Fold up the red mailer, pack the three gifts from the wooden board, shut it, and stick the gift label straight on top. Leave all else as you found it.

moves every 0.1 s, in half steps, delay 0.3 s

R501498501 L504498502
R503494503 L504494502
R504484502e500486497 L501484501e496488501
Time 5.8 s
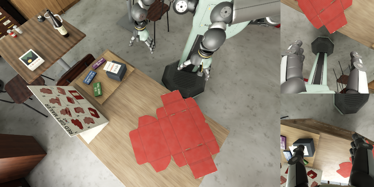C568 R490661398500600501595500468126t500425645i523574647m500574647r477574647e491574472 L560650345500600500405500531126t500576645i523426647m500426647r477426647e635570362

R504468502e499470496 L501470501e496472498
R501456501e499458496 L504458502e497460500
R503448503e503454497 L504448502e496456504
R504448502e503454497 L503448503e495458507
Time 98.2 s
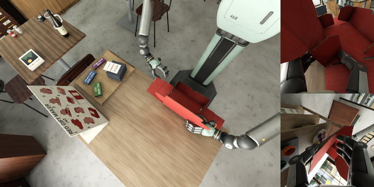C568 R526715373557545431562421500050t500465645i523533647m500533647r477533647e507625474 L568712290426533559567530568058t500539645i523462647m500462646r477462646e672644291

R509434481503500497500
R514432477503500494500 Lt500509501
R518434470505498493500t500501500
R523438463505496490500
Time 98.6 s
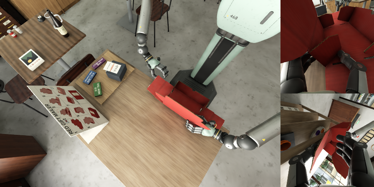C568 R525706368557546432561421498051t500465645i523533647m500533647r477533647e505621473 L568712290426533559567530568058t500539645i523462647m500462646r477462646e672643291

R528446456506498489500 Lt500509500
R531452451506498489500
R534460445503498489500t500502500
R535468444503498489500
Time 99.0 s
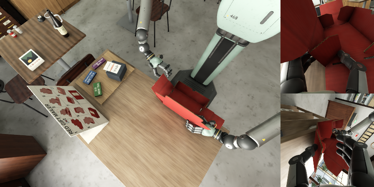C568 R529692361560544434556418496051t500464645i523533647m500533647r477533647e504618474 L568712290426533559567530568058t500539645i523462647m500462646r477462646e672643291

R537478442505498490500
R537490440502496490500
R534504448496496490500
R520512463493498490500 Lt500510500
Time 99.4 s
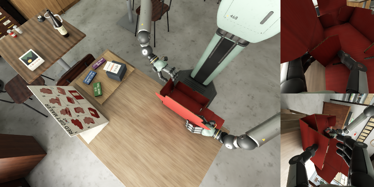C568 R536684349565542436549413493050t500465645i523533647m500533647r477533647e503620467 L568712290426533559567530568058t500539645i523462647m500462646r477462646e672643291

R498520486492498488500
R478528506492496488500
R469538520495496491500t500498500e502510493 Lt500509501
R471546521499500499500e500506494
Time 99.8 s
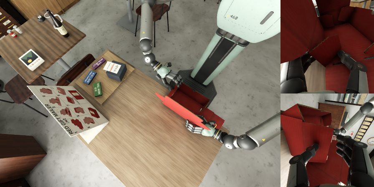C568 R541685339569535437542410497048t500467645i523533647m500533647r477533647e502626457 L568712290426532559567530568059t500539645i523462647m500462646r477462646e672643291

R485554513507504510500
R503558503516506521500t500499500i500497499
R517560495524508529500t500498501i500492499m500498500r500498500
R524558494527510532500t500496502i500484499m500493499r500496499
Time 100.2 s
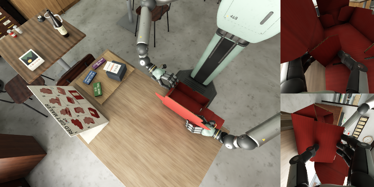C568 R535692342571530436539408500045t500471644i523548648m500533647r477533647e502629455 L568712290426532558567530568059t500539644i523462647m500462646r477462646e672644291

R520530487518508529500t500489503i500484500m500498500r500499500
R510514493514506522500i500486500m500498500r500501500
R504508496508504512500i500485500 Lt500510501
Ri500485499
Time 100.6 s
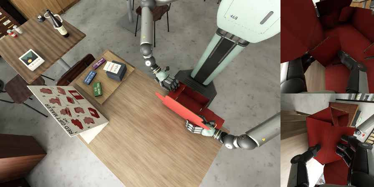C568 R538701341559552439555418484044t500473643i523544646m500535646r477531646e502628454 L568712290426532559567530568058t500539644i523462647m500462646r477462646e672644292

Ri500484499
Ri500483499
Ri500482499 L507520502
Ri500482498 L510512502
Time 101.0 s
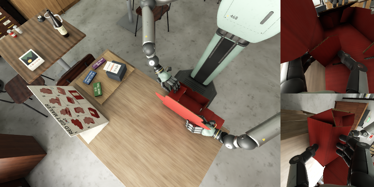C568 R539702340555559440560423479049t500466645i523540647m500533646r477532646e502627452 L568712290426532558567530568058t500539644i523462647m500462646r477462646e672644292

Ri500481498 L519504497493498501500
Ri500480497 L532496487t500510501
Ri500479497 L545490478
Ri500478496 L553490469499500501500
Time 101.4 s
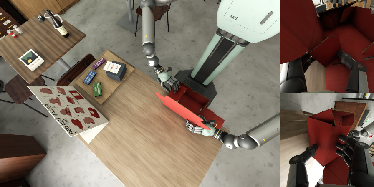C568 R539702340555558440560422479050t500466645i523539647m500533646r477533646e501627452 L568712290426533558567530568058t500539645i523462647m500462646r477462646e673644291

Ri500478496 L551492470503498500500t500499500i500503499
Ri500481496 L549494488511496498500t500494499
L548496511524496497500t500493499
L546502533536492495500i500499500
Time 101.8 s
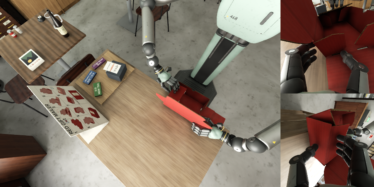C568 R539702340555558440560422479050t500466645i523534647m500533646r477533646e501627452 L576710285425534557566531568067t500547646i523462647m500462646r477462646e680641290

L539504546538490495500
L532504544533492495500t500498500i500498501
Ri500483496 L523504531526494496500
hold
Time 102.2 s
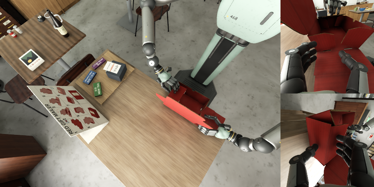C568 R539702339555558440560422479050t500466645i523533647m500533646r477533646e501627452 L588710288423524559563513577061t500541645i523464646m500462646r477462646e687643292

L503500506
Ri500484496 Lr500502500
hold
Lt500501500i500498500m500498500r500500501
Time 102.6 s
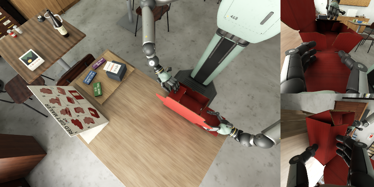C568 R539702339555558440560422479050t500466645i523532647m500533646r477533646e501627452 L592710293421517559560500580060t500540645i523462647m500462646r477460646e693647296

Lt500515501i500485501m500484501r500486501
Lt500538496i500465497m500462497r500469498
Lt500552487i500448488m500449489r500449489
Ri500485497 Lt500550479i500454483m500453482r500453485
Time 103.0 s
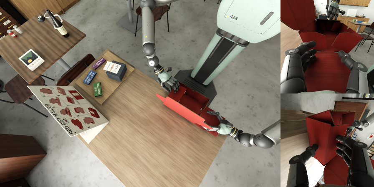C568 R539702339555558440559422479050t500466645i523532646m500533646r477533646e501627452 L592710293421517559560501580061t500541645i523461647m500461646r477460647e693647296

Li500470485m500469483r500465483
Li500484489r500482487
Lt500507494r500491493
hold
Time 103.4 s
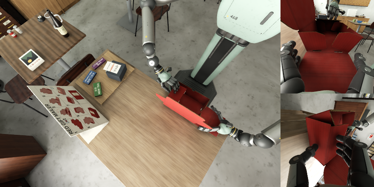C568 R539702339555558440559422479050t500466645i523532646m500533646r477533646e501627452 L592711293421517559560500580126t500590634i523409636m500408636r477410638e693647296

Ri500485497 Lt500504496
L497500506
L491498511
L482498516
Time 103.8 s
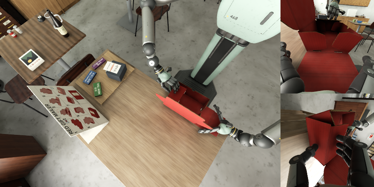C568 R539702339555558440559422479050t500466645i523532646m500533646r477533646e501627452 L592711293421517559560500580126t500601626i523398629m500400630r477398629e693647296

L475498523
Ri500486497 L470498527
L472496526500498500500
L475496523
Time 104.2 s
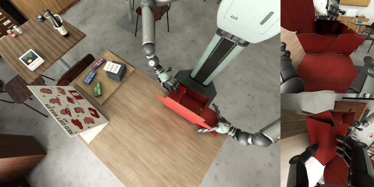C568 R539702339555558440560422479050t500466645i523533646m500533646r477533646e501627452 L589711295421517559560500580126t500602625i523398629m500400630r477398629e693648297

L481498520
L487498512
hold
L500498503
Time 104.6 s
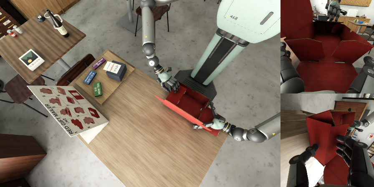C568 R539702339555558440560422479050t500466645i523533646m500533646r477533646e501627452 L583710301421517559560500580126t500602625i523398629m500400630r477398629e692651299

hold
L500498503500500500500
Lt500497503m500504502r500504502
Lt500493506m500506503r500508505
Lt500490509m500506503r500511506
Lt500501499m500501500r500506503
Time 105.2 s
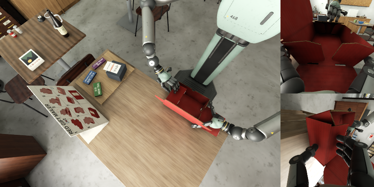C568 R539702339555558440560422479050t500466645i523533646m500533646r477533646e501627452 L582710302421517558559500581126t500602625i523397628m500400630r477398629e692652300

Ri500487498 Lm500499499r500505503
Ri500488498 Lt500498501i500502501m500502501r500499500
Lt500493505i500504503m500504502r500501501
Ri500489498 Lt500490507i500504503m500505503r500502501
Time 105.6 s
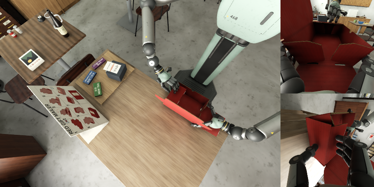C568 R539702339555559440560423479050t500466645i523531646m500533646r477533646e501627452 L582710302421517559559500580126t500598629i523397628m500406634r477407634e692652300

Lt500492506r500503502
Li500503503m500505504r500503502
Ri500492499 L500500503i500503503m500506504
Ri500493499 L500500503t500496503i500504502m500507503r500503501
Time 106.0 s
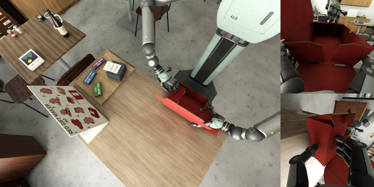C568 R539702339555559440560423479050t500465645i523530646m500533646r477533646e501627452 L582710302421517559559500580126t500597629i523400630m500408634r477409636e692652300

R500504506i500494499 Li500504502m500507503
Ri500495499 Lt500496503r500502501
Ri500497500 Li500500501m500504503
Ri500498500 Li500502501m500504503
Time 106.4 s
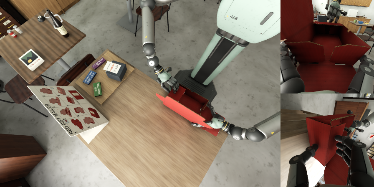C568 R539703339554559440560423479050t500465645i523529646m500533646r477533646e502627452 L582710301421517559559500580126t500594632i523403632m500410636r477412637e692652300

R501502504501500501500i500499500 Li500502501
Ri500499500 Lm500505503r500502501
Ri500500501 Li500501501m500506503
Ri500501500
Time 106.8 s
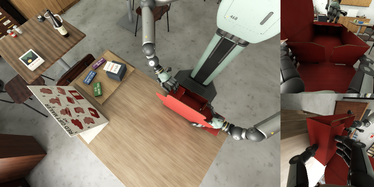C568 R539703340554559440560423479050t500465645i523528646m500533646r477533646e502627453 L582710301421517559560500580126t500593633i523404634m500411637r477414638e692652300

R501502504i500501500 Lt500497502i500502501
Ri500502500 Li500503502m500505503
Lm500504503
Ri500501501 Lt500498502r500502502
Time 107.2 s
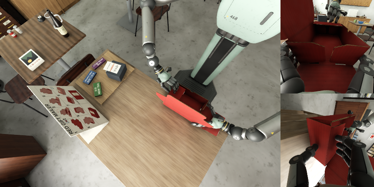C568 R539703340554559441560423478050t500465645i523530646m500533646r477533646e501627452 L582710301421517559560500580126t500593632i523405634m500412637r477414638e692652300

hold
Rt500502500m500499500r500499500 Lt500496503i500502502m500505503r500504502
R503502500504502507500t500505500i500499500m500495500r500496500 Lt500489506i500506503m500508504r500507503
R504504499508504512500r500495500 Lt500490506
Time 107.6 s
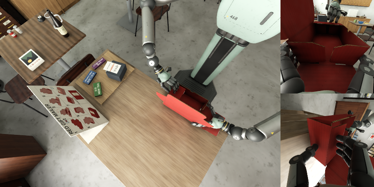C568 R539703340554560441560423478050t500465645i523532646m500533646r477533646e501627453 L582710301421517559559500580126t500593632i523407635m500412637r477415639e692652300

R507506496512506516500t500506500m500495500 Lt500490506i500507503m500509504r500507503
R506510497517506522500t500506500i500499500m500495500r500495500 Li500503502m500507504r500508504
R506512497519508526500t500501500m500495500r500496500 Lt500494503i500501500m500505503
R506512497520510528500t500499500m500501500r500496500 Lt500495503i500499500
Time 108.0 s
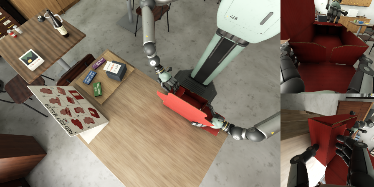C568 R539703340551563442563427475044t500468645i523534647m500530647r477530646e501627452 L582710301421517559559500580126t500591634i523411637m500415639r477417640e692652300

R507514499521510529500t500506498i500496499m500498499r500499499e494490449 Lt500496503i500498499m500503502
R506518500521508529500e497494438 Lt500497502m500502501r500506503
R504520499523510531500 Lt500497502m500501501
R506520500523510531500m500497500 Lt500498502i500498499r500504503
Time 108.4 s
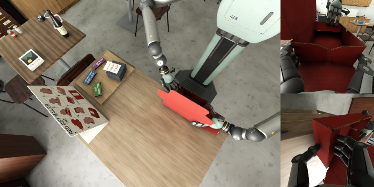C568 R540706339535579449573443462038t500472645i523534647m500527646r477525646e500626446 L582710301421517559560500580126t500590635i523413638m500417640r477418641e692652300

R506518500521508529500t500503500i500497500m500495500r500499501 Li500498498m500500501r500502501
R506516500521508527500t500503500 Lt500499501i500498498r500502501
R504512499519508524500t500504499i500497500m500494499r500497500 Lt500498501r500501501
R504510499512506519500t500505499i500497500m500494499r500496499 Lm500501500r500500501
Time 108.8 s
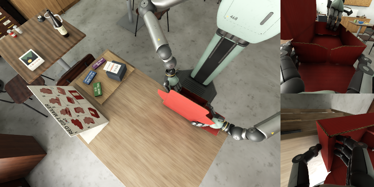C568 R540710339513591461580467450033t500476644i523531646m500527646r477525645e500625433 L582710301421517559559500580126t500591635i523412637m500416640r477418641e692652300

R503508500507504510500t500507499i500497500m500494499r500496499 Lt500499501m500500499
Rt500507499i500497500 Li500499500r500501500
Rt500508498i500497500m500495500r500497500 Lr500501500
Rt500509498i500496500m500495500r500496500 Lm500500501
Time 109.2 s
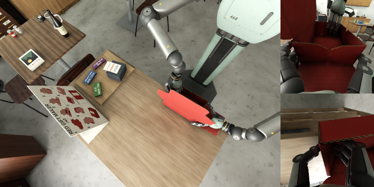C568 R541712339495596473581488443028t500478644i523528646m500524645r477523646e503625418 L582710301421517559560500580126t500591635i523410636m500415640r477416641e692652300

Rt500510497i500496499m500494499r500495499 Li500500499m500501501
Rt500507498m500495499 Lr500500501
Rt500511497i500496499m500493498r500494498 Li500499499m500502501r500500501
R503500500t500512496m500492498 Lr500501500
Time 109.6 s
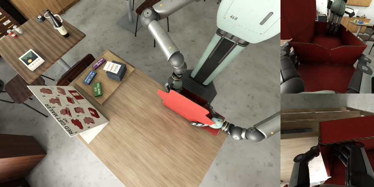C568 R540713339493596474581490442023t500480643i523525646m500521646r477520646e504625416 L582710302421517559560500580126t500591635i523409635m500414639r477416640e692652300

R501500501500500497500t500513496i500496499r500493498
R500498503499500496500t500513495i500495499m500491498r500492498 Lr500501500
R498498504499500496500t500514495m500490498
R498496504499498496500t500514495i500495499r500491498
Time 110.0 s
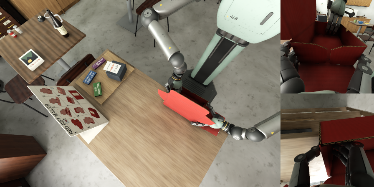C568 R540713339494597475581490442022t500481643i523523645m500521646r477520646e504625416 L582710301421517559559500580126t500591635i523408634m500415640r477415640e692652300

R497496503499498496500t500515494i500494499m500489497 Lt500499501
R497496503497500497500t500516494i500493498m500488496r500490497
R497496503497500497500t500517493m500487496r500489496 L501498501
R498496504 L504498499
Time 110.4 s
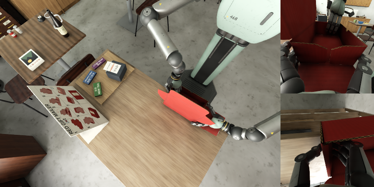C568 R540712340496597474581488443020t500482643i523522645m500520646r477519646e503625418 L582710302421517559560500580126t500591635i523408634m500415640r477415640e692652300

Rt500518493i500492498m500486496r500488496 L510498493
R500498503 L522494486494500500500
Rt500520492i500491497m500485495r500487495 L532488479489502499500i500501501m500496497r500495497
Rt500517493i500492498m500487496r500488496 L538478474480504499500t500500499i500503502
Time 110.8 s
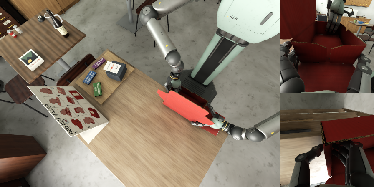C568 R539712340499596473581485444019t500483643i523522646m500520646r477519646e502625420 L582710301421517559560500580126t500591635i523408634m500415640r477415640e692652300

Rm500487495 L538472474476504497500r500496497e532456479
L523480484483504499500m500498498
Rt500517493i500493498m500487496r500488496 Lt500501500r500499499
hold
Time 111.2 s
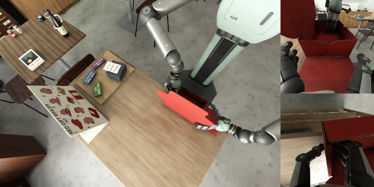C568 R539712340498596473581485444016t500485643i523520645m500518646r477517646e502625420 L589707296422524558561509579126t500590635i523409635m500412638r477412638e697647298

L500498503m500499500
hold
L506494500494500500500
R501498504 L512486495489502499500
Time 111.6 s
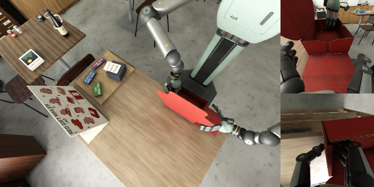C568 R539712340499596473581485443014t500485643i523518645m500517646r477516645e502624421 L591706294423527557562512578126t500592635i523410636m500411637r477411637e700643296

R501498504499500499500 L512486495492502500500
Rt500517493i500494498m500488496r500488496 L506492500
hold
hold
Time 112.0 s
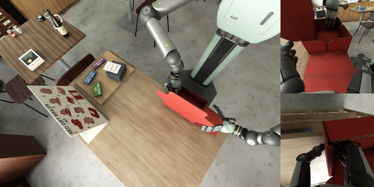C568 R539712340499596473581485444013t500486643i523518645m500516646r477515645e502624421 L592704293423530557563516576126t500591635i523410636m500410637r477411637e702641296

L501498501497500500500
Rt500517492i500494498m500487495r500488495
Rt500520490i500492497m500486494r500487494 L500498503500500500500i500500501
R501496504t500522488i500491497m500485494r500485494
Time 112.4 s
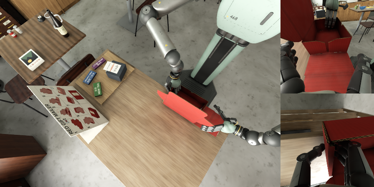C568 R539712340499596473581485444011t500487644i523517645m500515646r477515645e502625421 L593704293423531557563516576126t500591635i523410636m500410637r477411637e702641295

Rt500523487m500485494r500485494
Rt500517491i500493498
Rt500514494i500494498m500488496r500489496 Li500502501
Rt500517492i500492498m500487495r500487495
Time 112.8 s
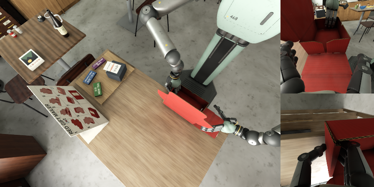C568 R540712341499596473581485444004t500491642i523514644m500512645r477512644e502624421 L593704293423531556563516576126t500591635i523409636m500410637r477411637e702641295

Rt500520489i500491496m500485494r500486494 Li500501500
Ri500491497m500486494 Lt500497502i500503502m500503502r500502502
Rt500521489i500490496m500485494r500485494 Lt500492505i500508505m500508505r500507505
Lt500487508i500511507m500513508r500513508
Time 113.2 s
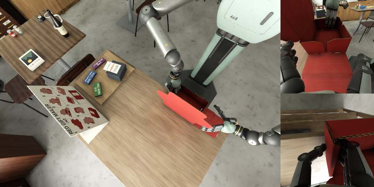C568 R539712341499596473581485444004t500490643i523513644m500512645r477511645e502624421 L593704293423531556563516576126t500591635i523410637m500410637r477411637e702641295

Lt500487508i500511507m500513508r500513508
Lt500490506i500512507
R501498501 Li500511506r500505503
Li500510505
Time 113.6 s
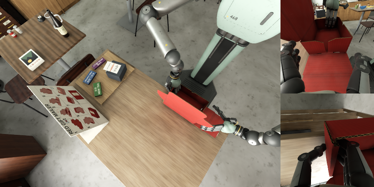C568 R539712341499596473581485444003t500490643i523512644m500511645r477511645e502624421 L593704293423531556562516576126t500584640i523415640m500419642r477419642e702641295

Li500510505
L501496504497502500500t500497500i500506503m500503500r500503500
L503490500491504502500t500494500i500503501m500506500r500506500
L504482499483508505500t500491500i500501500m500509500r500509500
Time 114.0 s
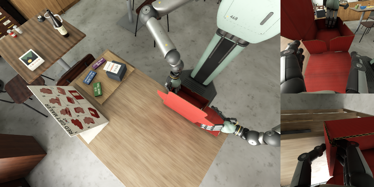C568 R539712341499596472581485444003t500490643i523512644m500511645r477511645e502624421 L593704293423531556562516576126t500576645i523423645m500426646r477426646e703641296

L506472497474512507500t500490500m500510500r500510500
L506466495470514508500t500490500m500511500r500510500
L506466495468516510500t500492500m500511500r500510500
Rt500523488r500484493 L507464496467516511500t500493500m500511500r500511500
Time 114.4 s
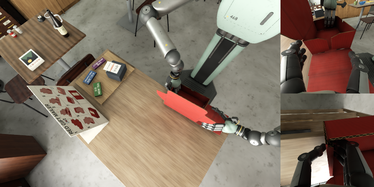C568 R540712340499596472581485444003t500490643i523511644m500511645r477511645e502624421 L594701293425534556565525572117t500569645i523426646m500434647r477434647e703639295

L507464496466516510500t500494500m500511500r500511500
L506466497467516508500t500495500m500511500r500511500
Rt500525486 L501466499467516511500t500495500m500512500r500511500
L496470504467516514500t500495500m500512500r500511500
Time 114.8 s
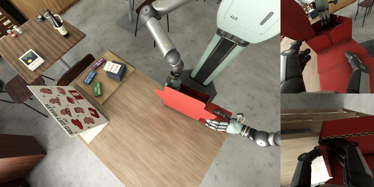C568 R540712341499596472581484444004t500489644i523510643m500510645r477511645e502624422 L595694291428542555570546555094t500559645i523425646m500447647r477446647e706632292

L482480510467518514500t500494499m500512500r500512500
L468488518465520515500t500494499m500512500r500512500
R501498501501502499500m500488495r500487495 L458494528464522517500t500493500m500512500r500512500
L453498532461522516500t500494500m500512500r500512500
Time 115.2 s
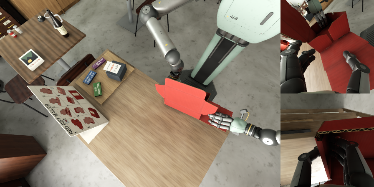C568 R540712341499596472581484444004t500489644i523510643m500510645r477510644e502625422 L595688290431549553571561536077t500554645i523426646m500459647r477458647e708627291

Rt500527484r500490496 L452498533461520516500t500494500m500512500r500512500
L450496532462520518500t500493500m500505500r500506500
L453498529464522517500t500493500m500505500r500506500e465502488
L453498529464522517500t500492500m500503500r500504500
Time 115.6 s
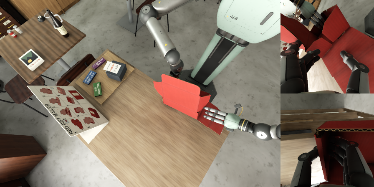C568 R539712341499596472581485443004t500488645i523510643m500509645r477508643e502625422 L586687295432555548564576504053t500545645i523425646m500475647r477473647e705627290

L452498527464520517500t500491500
L450498529467516514500t500489500m500502500r500501500
Rt500526485i500489496r500491496 L443496533473510511500t500488500
R501498501 L432498538478506509500t500488500
